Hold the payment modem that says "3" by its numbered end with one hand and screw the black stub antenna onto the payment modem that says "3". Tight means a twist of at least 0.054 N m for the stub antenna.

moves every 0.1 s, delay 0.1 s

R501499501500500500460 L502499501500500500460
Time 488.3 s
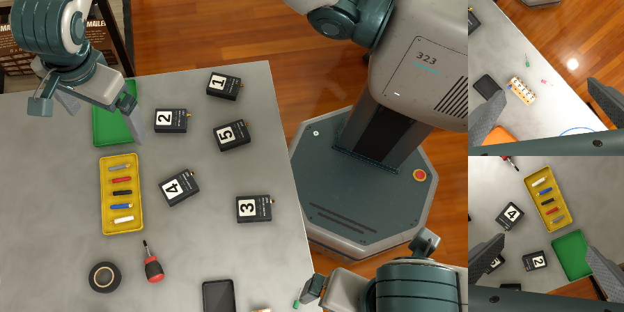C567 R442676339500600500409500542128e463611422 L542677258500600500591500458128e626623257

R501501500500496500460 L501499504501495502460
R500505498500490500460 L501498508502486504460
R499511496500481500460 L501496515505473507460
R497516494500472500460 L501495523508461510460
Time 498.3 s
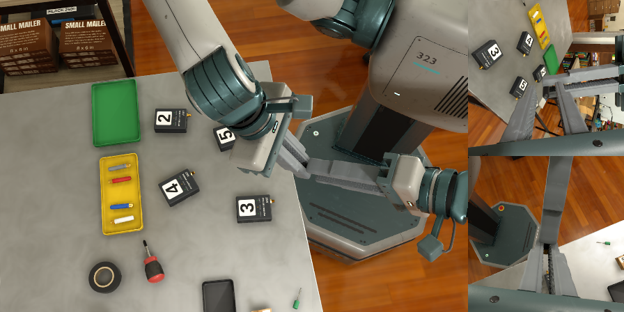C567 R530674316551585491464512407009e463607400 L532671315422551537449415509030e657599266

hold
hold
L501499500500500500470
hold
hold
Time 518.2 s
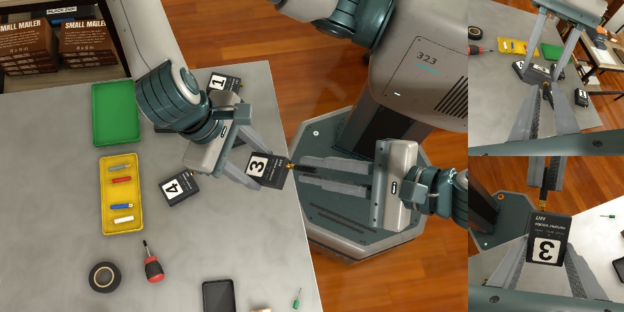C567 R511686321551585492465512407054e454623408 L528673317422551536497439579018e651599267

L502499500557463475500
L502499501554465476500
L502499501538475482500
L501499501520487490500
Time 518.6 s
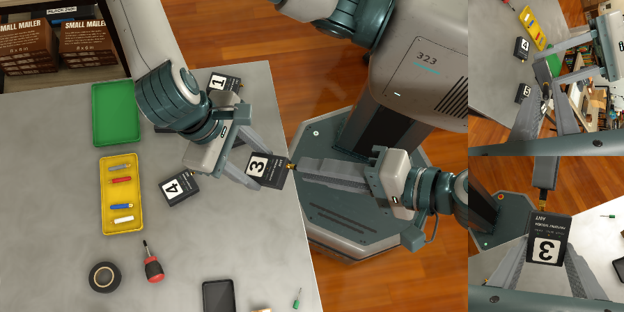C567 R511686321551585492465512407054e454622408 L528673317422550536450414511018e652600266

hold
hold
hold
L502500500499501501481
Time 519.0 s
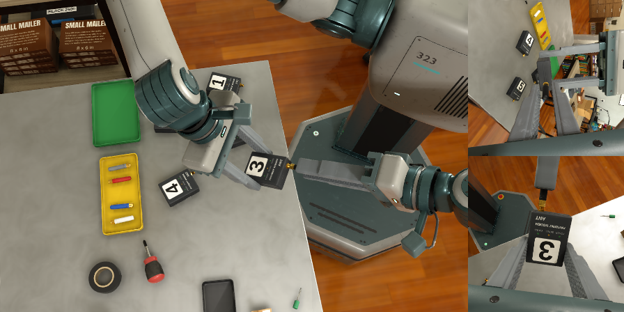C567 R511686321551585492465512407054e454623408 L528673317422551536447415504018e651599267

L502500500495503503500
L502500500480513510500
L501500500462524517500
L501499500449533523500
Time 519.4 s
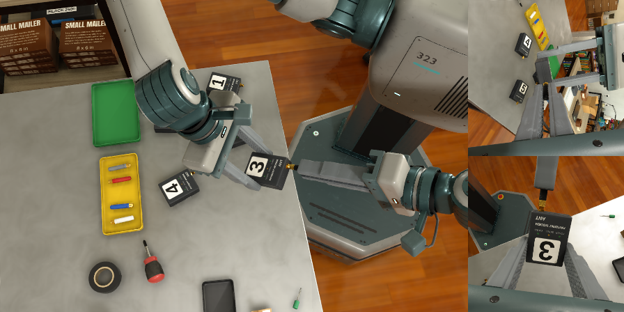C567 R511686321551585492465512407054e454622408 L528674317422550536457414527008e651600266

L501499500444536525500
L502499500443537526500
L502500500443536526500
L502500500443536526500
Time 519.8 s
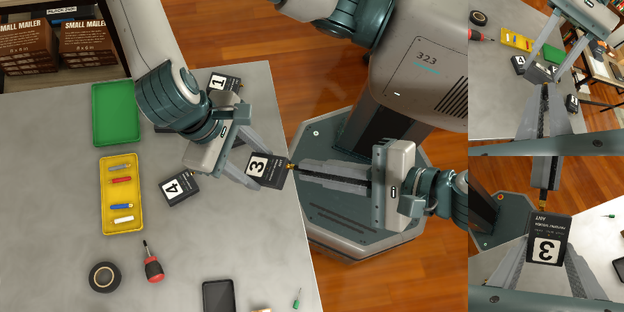C567 R511686321551585492464512407054e454623408 L528673317422550537499440580008e651599266

L502500500442537526500
L501499501442537526500
L501499501442537526500
L501499500443536526500
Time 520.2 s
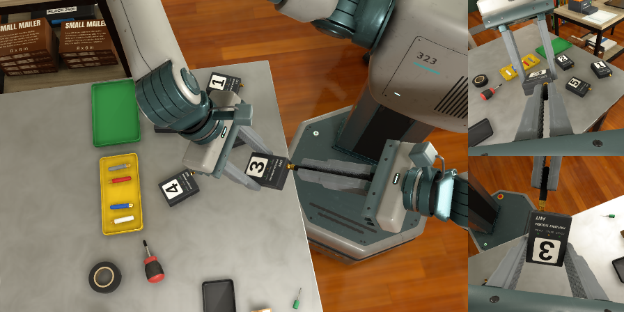C567 R511686321551585492465512407054e454622408 L528674317422550537550517585008e651599267

L502499500443536526500
L502500500442536526500
L502499500442537526500
L501499500442537526500
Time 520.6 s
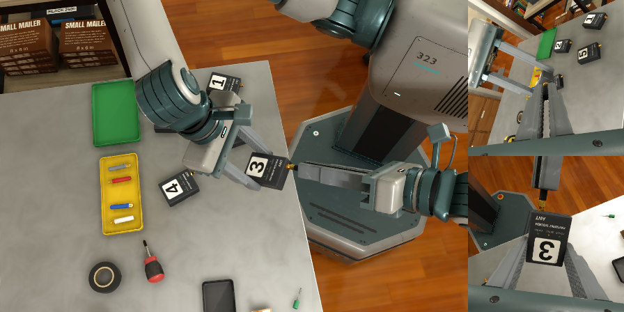C567 R511686321551585492465512407054e454622408 L528673317422550537560575526008e651598268

L501500500442536526500
L501500500442536526500
L502499500442536526500e495488511
L501499501442536526500e493482517
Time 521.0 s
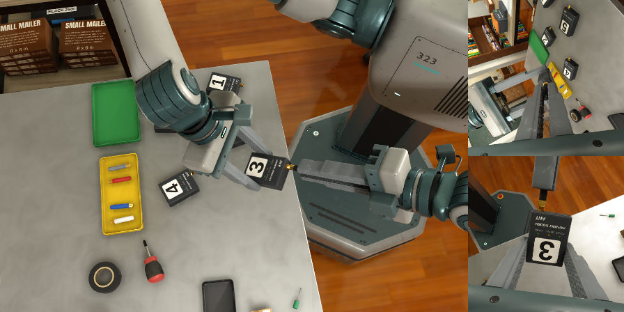C567 R511686321551585492465512407054e454622408 L528674317422550537528581449008e650595270

L501499500443536526500e489476525
L501499500442536526500
L501499500442536526500e485473532
L501499501442536526500
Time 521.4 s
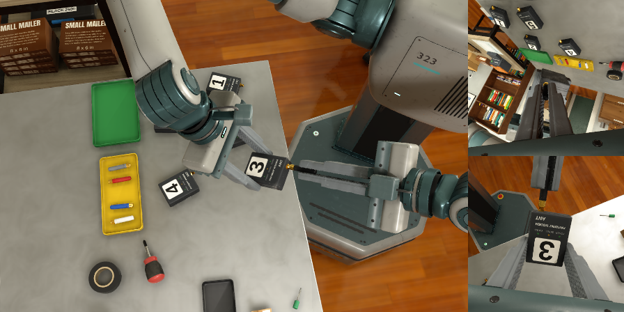C567 R511686321551586492465512407054e455622408 L528674317422550537483540410008e648589276

L501499500445534525500e487482524
L502499500461524518500
L502499500479513509500
hold
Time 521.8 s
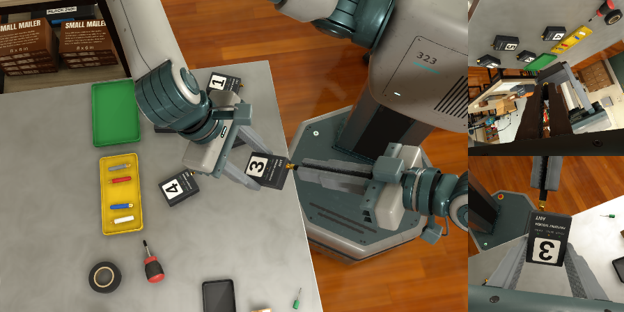C567 R511686321551585492465512407054e454622408 L528674317422550537447477418008e644582285

hold
hold
hold
L501500500500499500510
L501500500504497498500
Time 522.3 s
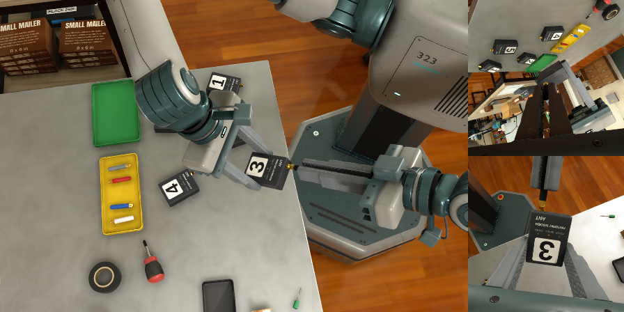C567 R511686321552585492465512407054e454622408 L528674317422551537446476419013e644582285

L501499501520487491500e502505493
L501499501538475483500
L502499501551467477500e508516479
L502499501556464475500
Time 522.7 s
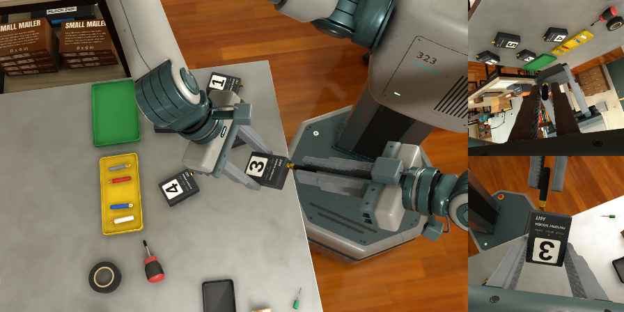C567 R511686321551585492465512407054e454622408 L528673317422551536461505408018e645585282

L502499501558463474500
L501499501558463474500
L502500501558462474500
L502500502558463474500
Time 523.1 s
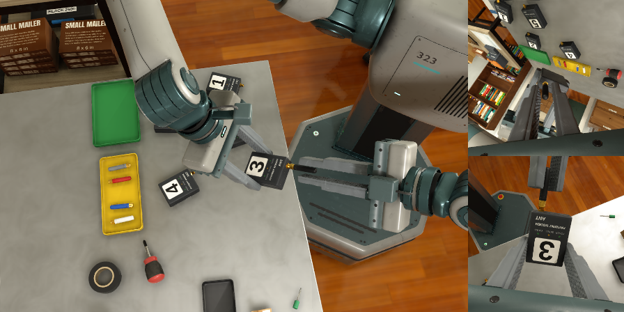C567 R511686321551585492465512407054e454622408 L528673317422551536511568428018e649593272

L502500502558463474500
L502499502558463474500
L502499501558463474500
L501499501558463474500
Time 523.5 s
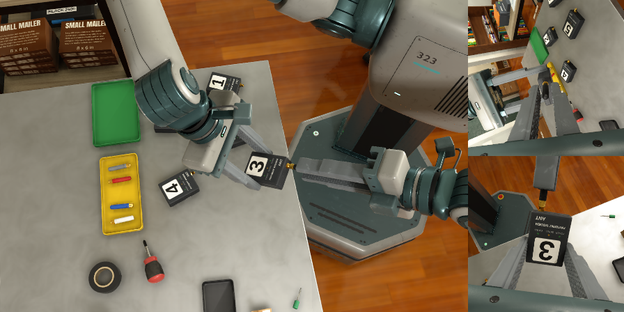C567 R511686321551585492465512407054e454622408 L528674317422551536554584498018e651597269

L501499501558463474500
L501499501558463474500
L502499501558463474500
L502499501558463474500
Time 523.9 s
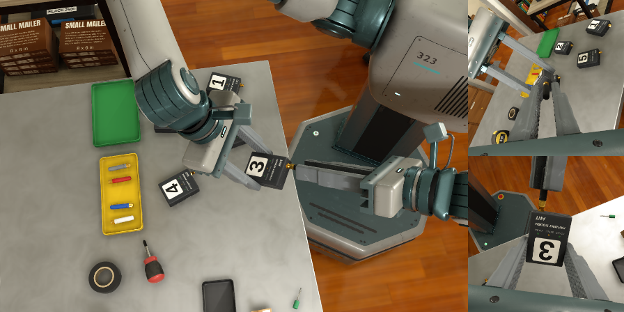C567 R511686321551585492465512407054e454622408 L528674317422551536559540570018e651598267

L502499501557463474500
L501499500557463474500
L501499500557462474500
L501499500558462474500
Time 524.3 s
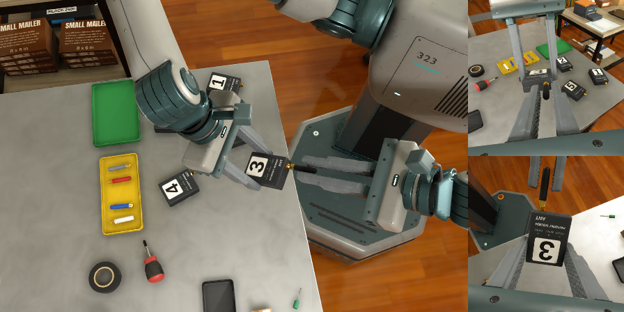C567 R511686321551585492465512407054e454622408 L528674317422551537522468592018e651599267

L501499501558462474500
L501499501558463474500
L502499501557463474500
L502499500554465475500
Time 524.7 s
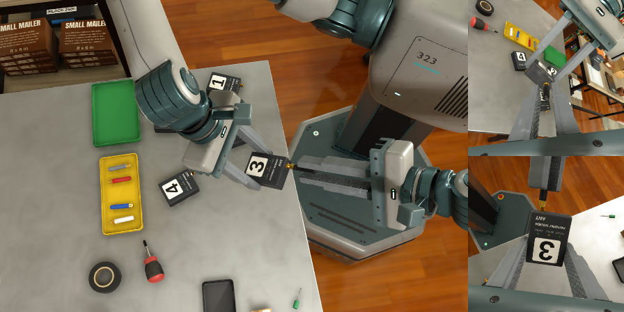C567 R511686321551585492465512407054e454622408 L528674317422550536470418549018e651600266

L502499500538475482500
L501499501521487491500
hold
hold
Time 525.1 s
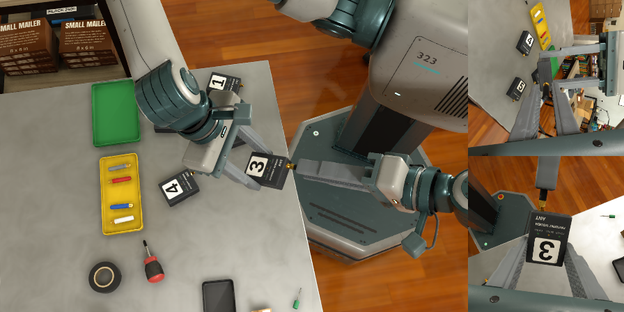C567 R511686321551585492465512407054e454622408 L528673317422551536446416501018e651600266

hold
L502499500498501500482
L502499501495503502500
L502499501479513509500
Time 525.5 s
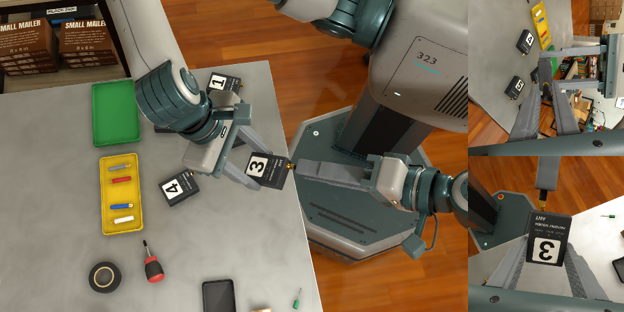C567 R511686321552585492465512407054e454622408 L528673317422551537446416501008e651600266

L501500501462524518500
L502500500449533523500
L502500500444536526500
L502499500443537526500
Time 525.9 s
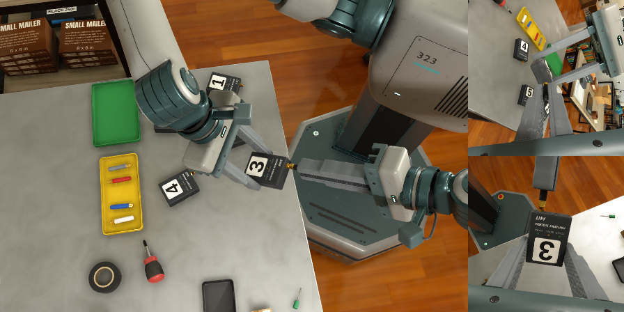C567 R511686321551585492465512407054e454622408 L528674317422551536465416541008e651600266

L502499501443537526500
L501499501443537526500
L501499501443536526500
L501499500443537526500
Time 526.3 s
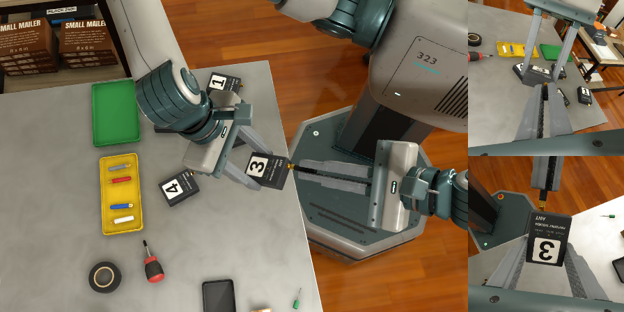C567 R511686321551585492465512407054e454622408 L528674317422550537522468592008e651599267

L502499500443537526500
L502499500442537526500
L502500500442536526500
L502500501442536526500
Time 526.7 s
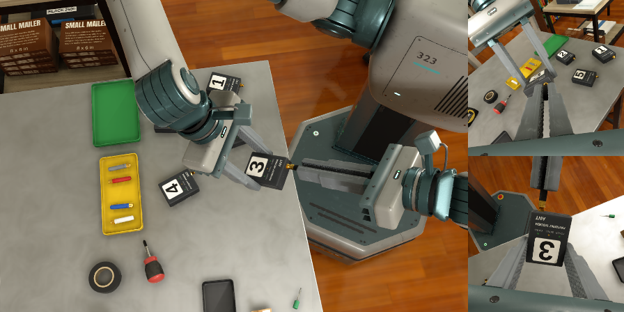C567 R511686321551585492464512407054e454622408 L528674317422550537556531577008e651599267

L501499501443537526500
L501499500443537526500
L501499500442537526500
L501500500442536526500
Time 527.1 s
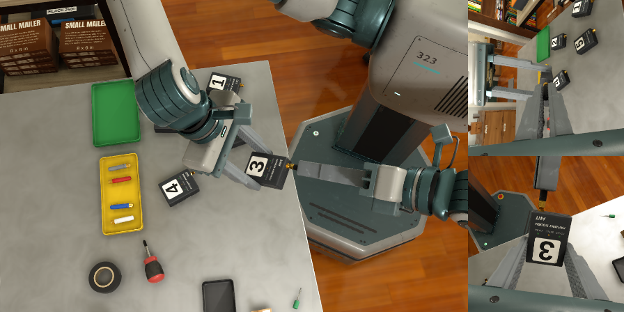C567 R511686321551585492464512407054e454622408 L528674317422550537554584500008e650598268

L502499500442536526500
L501499501442536526500
L501499501442536526500
L501499500442536526500
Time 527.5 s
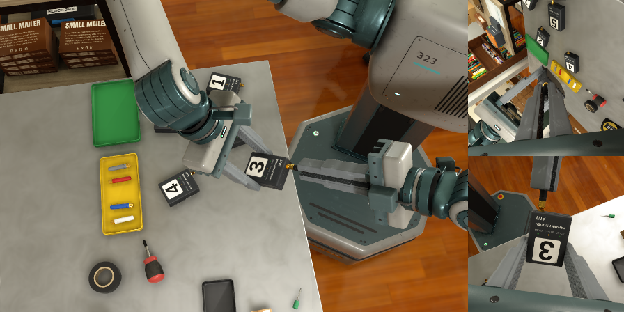C567 R511686321551585492464512407054e454622408 L528674317422550537512570430008e648590276

L501499500442536526500
L501499500442536526500
L502499500445534524500
L502499500461525517500
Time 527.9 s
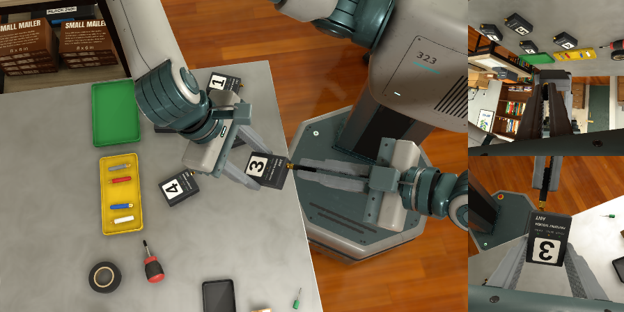C567 R511686321551585492465512407054e454622408 L528674317422550537462508408008e644583285

L501499500479513509500
hold
hold
hold
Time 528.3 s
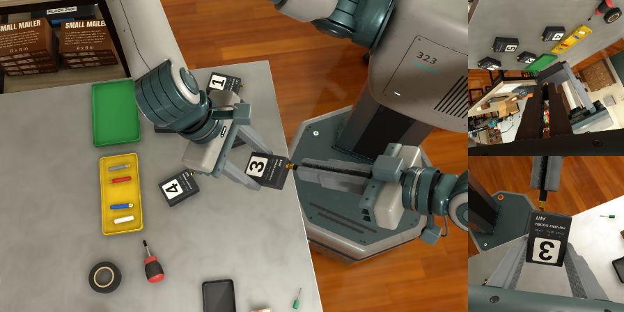C567 R511686321552585492465512407054e454623408 L528674317422551537448479417008e643582286

hold
L502499501500499500510
L502499501504497498500
L502499501520487491500e502506492
L502499501539475483500
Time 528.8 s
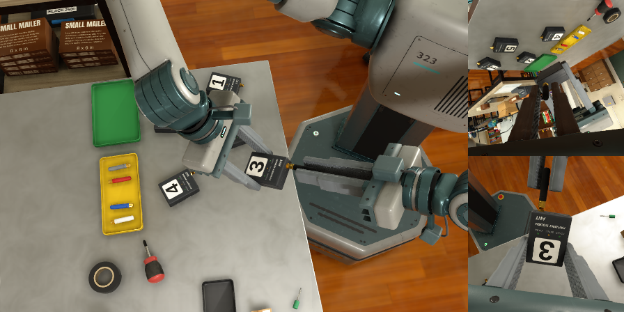C567 R511686321552585492465512407054e454622408 L528674317422551536448480417018e643582286

L501499501552466477500e508517478
L502500501558463474500e511522473
L502500501559462473500
L502500501559462473500
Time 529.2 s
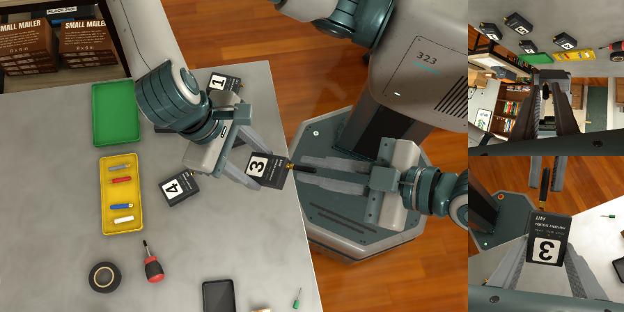C567 R511686321551585492465512407054e454622408 L528673317422550536481536409018e646586280

L501499501559462473500
L502499501559462473500
L502499502560462473500
L502499502560462474500
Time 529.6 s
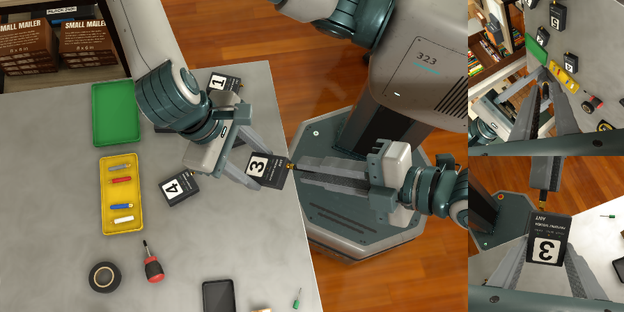C567 R511686321551585492465512407054e454623408 L528674317422551536534583456018e650595271

L501499502559462474500
L501499501559462474500
L501500501559462473500
L502500500559462473500
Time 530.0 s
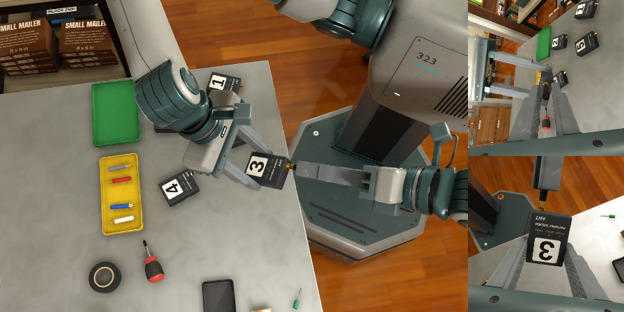C567 R511686321551585492465512407054e454623408 L528673317422551536562564546018e651598268

L502499500559462474500
L502499500559462474500
L501499501559462474500
L501499501559462473500
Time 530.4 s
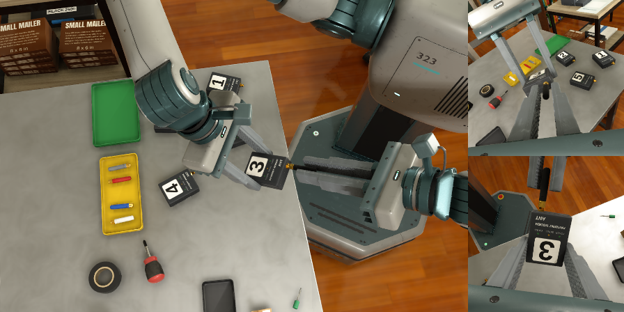C567 R511686321551585492465512407054e454623408 L528674317422551536539495592018e651599267

L501499501558462473500
L501499501558462473500
L502499501558462474500
L502499501559462474500
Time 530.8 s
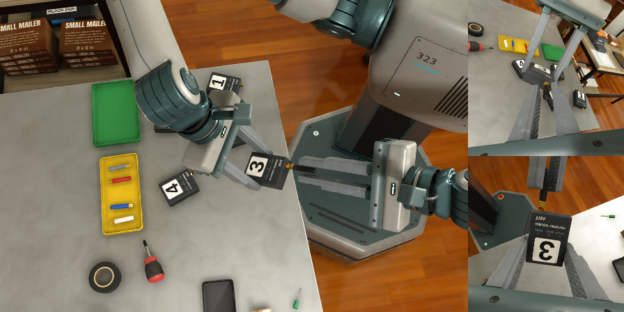C567 R511686321551585492465512407054e454623408 L528674317422551536487430571018e651599267

L502499500559462474500
L501499500556464475500
L501499500540475482500
L501499501521487490500
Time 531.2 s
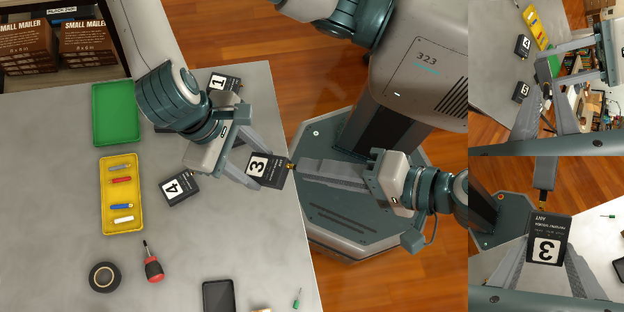C567 R511686321551585492465512407054e454623408 L528674317422550536446416500018e651600266

hold
hold
hold
L502499500499500501482
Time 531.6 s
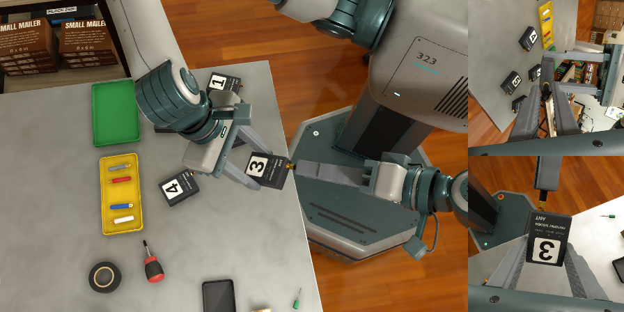C567 R511686321551585492465512407054e454623408 L528674317422551537442420487018e651600266

L502499500495503502500
L502499500480513509500
L501499501462524517500
L501499501449532524500
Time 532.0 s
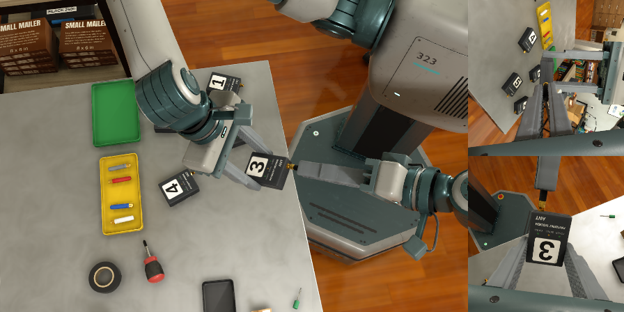C567 R512686321551585492465512407054e454623408 L528674317422551537444417495008e651600266

L501499500444536526500
L502499500443537526500
L502499500443537526500
L502499501443537526500
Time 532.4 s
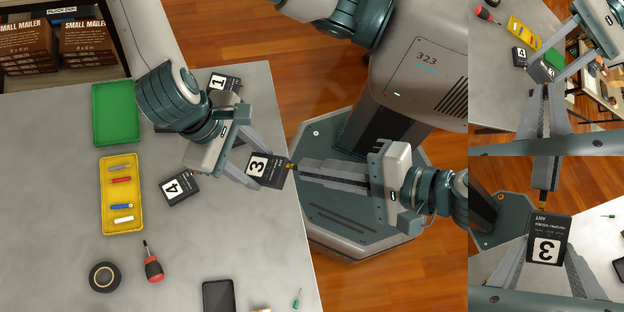C567 R511686321551585492465512407054e454623408 L528674317422551536486429569008e651599267

L501499501443537526500
L501499501443537526500
L501500500443537526500
L502500500443537526500
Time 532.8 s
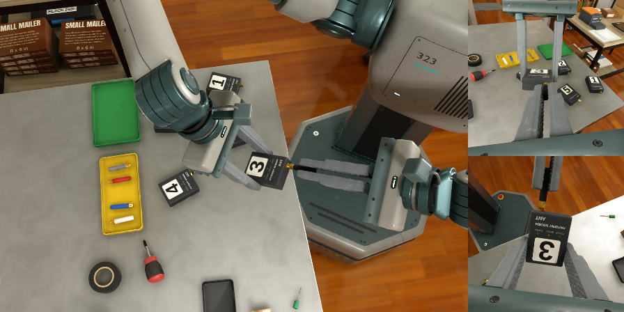C567 R511686321552585492465512407054e454623408 L528674317422551536537491592008e651599267

L502499500443537526500
L502499500443537526500
L502499501442536526500
L501499501442536526500
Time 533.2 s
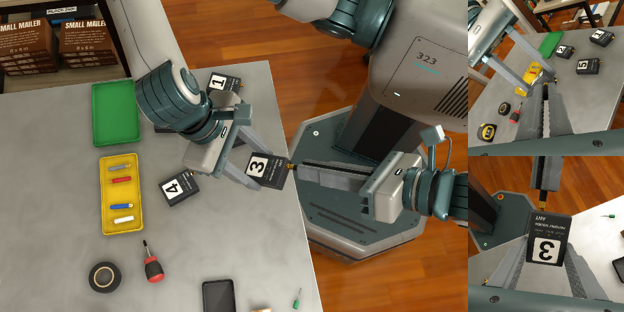C567 R512686321551585492465512407054e454623408 L528674317422550537562559552008e651598268

L501499501442536526500
L501499500443537526500
L502499500443536525500
L502499500446534524500
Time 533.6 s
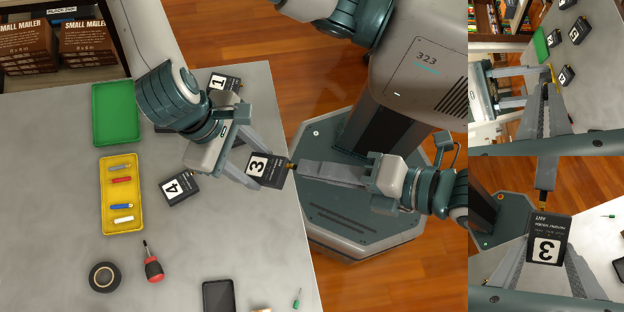C567 R511686321551585492465512407054e454623408 L527674317422550537544586475008e650596269

L502499501450532523500
L501500501453529521500e489479522
L501500500456528520500e488479523
L501500500459526519500
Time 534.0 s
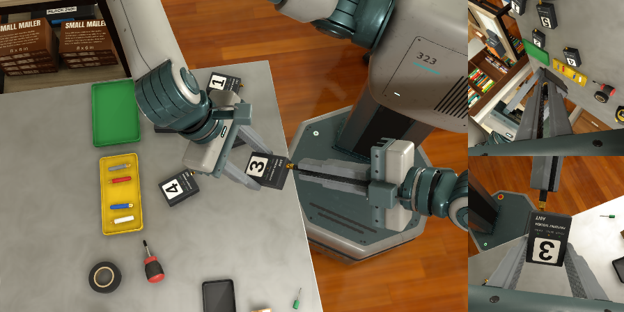C567 R511686321551585492464512407054e454622408 L527674317422550537502561421008e647589277

L502499500461524517500
L502499501464522516500e491486518
L502499501468520514500
L502500501478514510500
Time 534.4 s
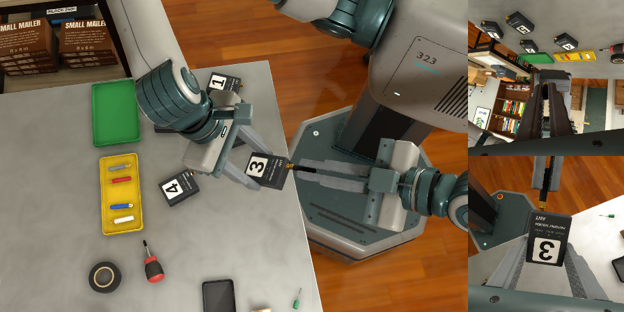C567 R511686321551585491464512407054e454622408 L528674317422550537469519407008e644584283

L501499500488507505500
hold
hold
hold
